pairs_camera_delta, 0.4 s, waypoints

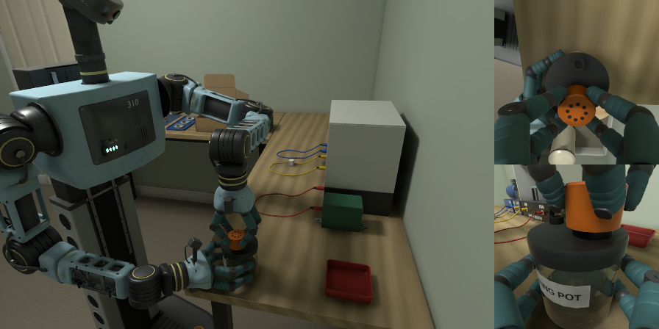R -20 232 745, 88 -10 46, 47 35 -81, 76, tips 19 -45 131, 19 47 131, -19 47 132, -19 -45 132. L -24 163 696, 4 91 42, 97 6 -23, 19, tips 19 18 130, 19 -18 130, -19 -16 130, -19 17 130. Base. Camera 1364, -4 -91 -42

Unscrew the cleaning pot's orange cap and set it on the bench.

R: position x=+0 y=+0 z=+0 rotation rx=+0.1 ry=+0.2 rz=+0.0 grip=-15 thumb thumb_x=+0 thumb_y=+41 thumb_z=-10 index index_x=+0 index_y=-62 index_z=-23 middle middle_x=+0 middle_y=-62 middle_z=-23 ring ring_x=+0 ring_y=+59 ring_z=-22 | L: position x=+0 y=-2 z=+0 rotation rx=-2.1 ry=-50.2 rz=-23.4 grip=-16 thumb thumb_x=-1 thumb_y=-12 thumb_z=-5 index index_x=+1 index_y=+24 index_z=-11 middle middle_x=+1 middle_y=+22 middle_z=-10 ring ring_x=+1 ring_y=-23 ring_z=-11
